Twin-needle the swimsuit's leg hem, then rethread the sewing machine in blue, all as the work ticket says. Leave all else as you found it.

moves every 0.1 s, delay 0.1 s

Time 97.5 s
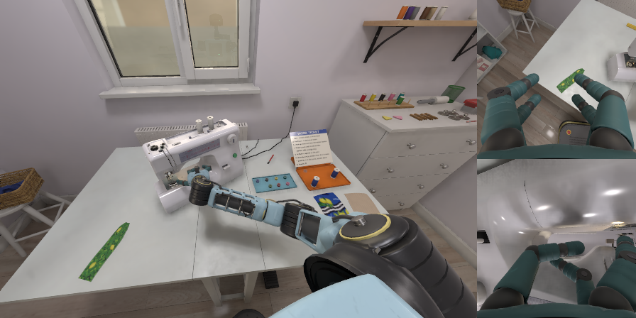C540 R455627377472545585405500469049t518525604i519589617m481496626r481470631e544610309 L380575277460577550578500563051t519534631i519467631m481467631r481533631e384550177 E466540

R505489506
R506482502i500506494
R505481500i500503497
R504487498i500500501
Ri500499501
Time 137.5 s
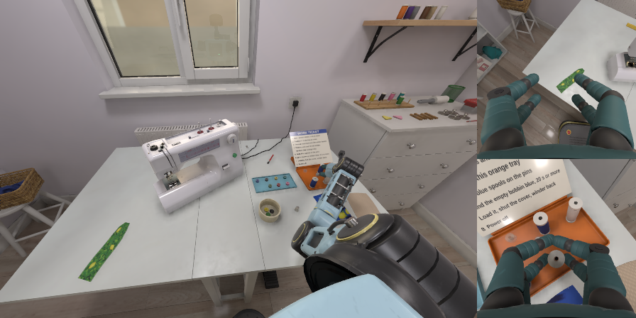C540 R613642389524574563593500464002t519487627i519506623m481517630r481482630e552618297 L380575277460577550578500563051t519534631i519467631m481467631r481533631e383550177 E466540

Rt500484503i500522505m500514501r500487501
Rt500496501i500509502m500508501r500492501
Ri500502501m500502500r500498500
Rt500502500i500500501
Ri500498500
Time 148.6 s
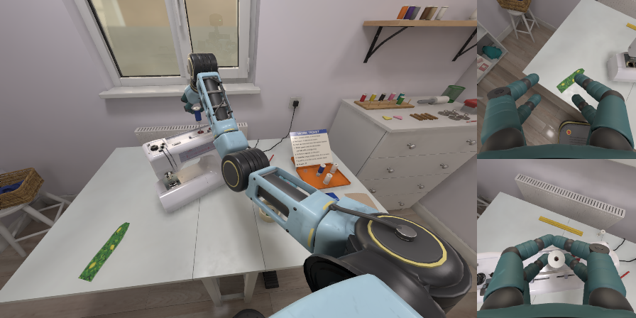C540 R457565408467574559587499550000t519490625i519502621m481517630r481483630e505568320 L380575276460577550578500563051t519534631i519467631m481467631r481533631e384550177 E466540

Rt500497501i500506503m500486494r500515494
Rt500518491i500478487m500464479r500535479
Rt500533479i500459466m500451459r500548459
Rt500527482i500465469m500451457r500549457
Rt500517490i500477482m500455464r500546463
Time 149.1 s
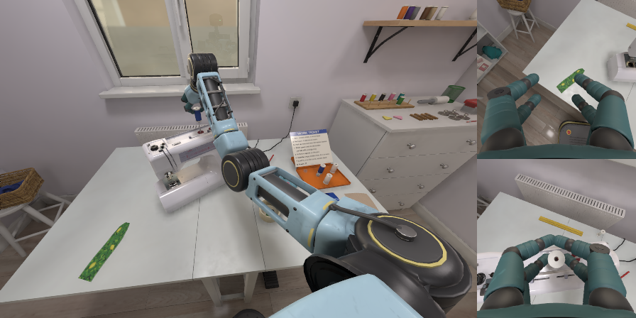C540 R457565408467574559587499550000t519493624i519501620m481516630r481483630e505568320 L380575276460577550578500563051t519534631i519467631m481467631r481533631e384550177 E466540

Rt500512494i500485490m500460473r500541472
Rt500506497i500492495m500466480r500535479
Rt500501500i500499500m500474487r500527486
Rt500495503i500507504m500482493r500519493
Rt500489505i500515507m500492497r500509497
Rt500487505i500519507m500498499r500503499
Rt500501499i500499500m500482493r500519492
Rt500521489i500473483m500462477r500538477
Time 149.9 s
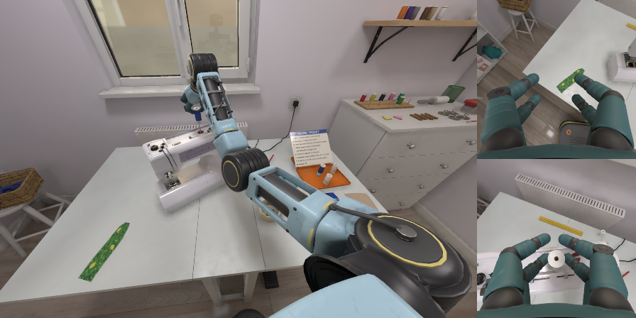C540 R457565408467574559587499550020t519480630i519516627m481518630r481482631e505568320 L380575276460577550578500563051t519534631i519467631m481467631r481533631e384550177 E466540

Rt500534477i500457463m500450457r500549456
Rt500525483i500467471m500452457r500549457
Rt500517489i500477482m500455463r500546462
Rt500512494i500485490m500460472r500541472
Rt500506497i500492495m500466479r500535479
Rt500501500i500499500m500473487r500527486
Rt500495502i500507503m500482492r500519492
Rt500489505i500515507m500491497r500509497
Rt500488505i500517507m500496499r500505499
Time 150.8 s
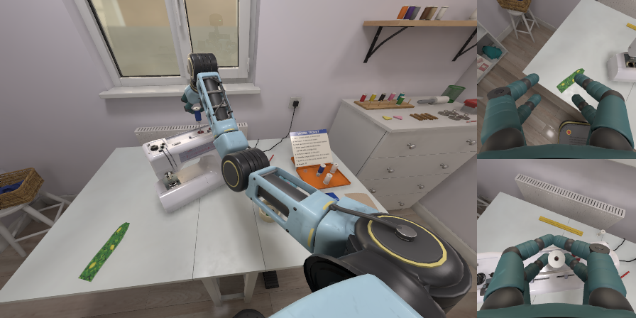C540 R457565408467574559587499550000t519489626i519505622m481517630r481483630e505568320 L380575276460577550578500563051t519534631i519467631m481467631r481533631e384550177 E466540

Rt500506497i500492496m500474487r500526487
Rt500526485i500468477m500457470r500543470
Rt500532478i500460464m500451456r500549456
Rt500520486i500473477m500452458r500548458
Rt500514491i500482486m500457467r500544466
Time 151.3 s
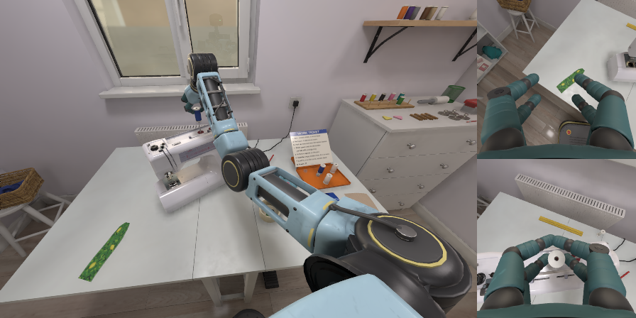C540 R457565408467574559587499550000t519492624i519501620m481517630r481483630e505568320 L380575276460577550578500563051t519534631i519467631m481467631r481533631e384550177 E466540

Rt500509495i500489493m500462475r500538475
Rt500503499i500496498m500469483r500531483
Rt500498502i500504502m500477489r500523489
Rt500492504i500511506m500486495r500514495
Rt500487505i500519508m500496499r500504499
Rt500497501i500505503m500485494r500516494
Rt500516491i500480487m500465479r500535479
Rt500531479i500460467m500452459r500548459
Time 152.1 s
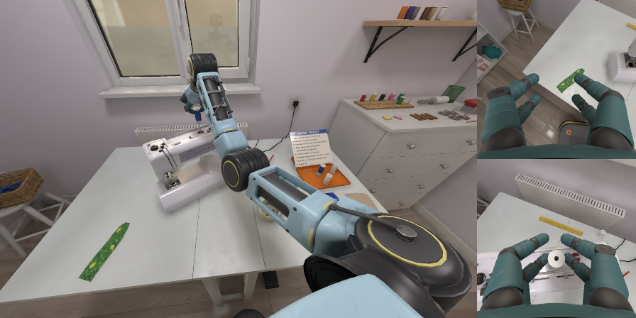C540 R457565408467574559587499550017t519482629i519514627m481518631r481482631e505568320 L380575276460577550578500563051t519534631i519467631m481467631r481533631e384550177 E466540

Rt500526482i500465470m500451457r500549456
Rt500517489i500477482m500454462r500546462
Rt500512494i500485490m500459471r500541471
Rt500507497i500492495m500465479r500535479
Rt500501500i500499500m500473486r500527486
Rt500495503i500507504m500481492r500519492
Rt500490505i500515507m500491497r500510497
Rt500487505i500519507m500498499r500502499
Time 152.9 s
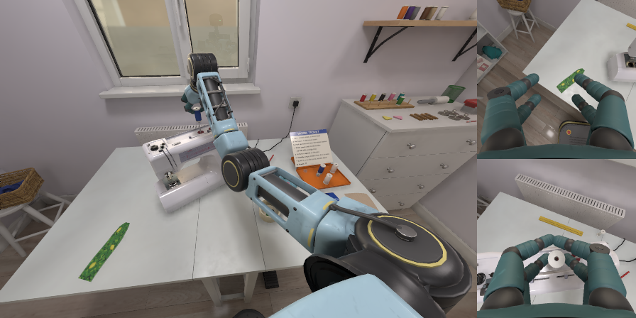C540 R457565408467574559587499550000t519489627i519505622m481517630r481483631e505568320 L380575276460577550578500563051t519534631i519467631m481467631r481533631e384550177 E466540

Rt500505498i500495497m500476489r500524489
Rt500524486i500470479m500459472r500541472
Rt500532478i500459465m500451457r500549457
Rt500521485i500471475
Rt500514491i500481486m500456467r500544466
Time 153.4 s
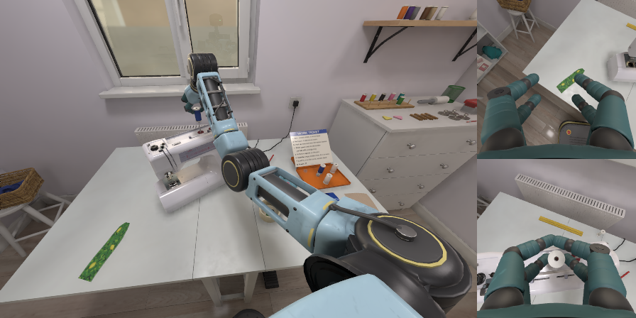C540 R457565408467574559587499550000t519493624i519501619m481516630r481483630e505568320 L380575276460577550578500563051t519534631i519467631m481467631r481533631e384550177 E466540

Rt500509495i500488493m500462475r500539474
Rt500503499i500495498m500469483r500532482
R502500499t500498502i500503502m500477489r500524489
R502502498t500492503i500511505m500486494r500515494
R501505498t500487505i500519508m500495499r500505498
R501508499t500493503i500511506m500491497r500509497
R501513499t500513494i500484492m500469484r500531484
R501517499t500530482i500462471m500454465r500546465
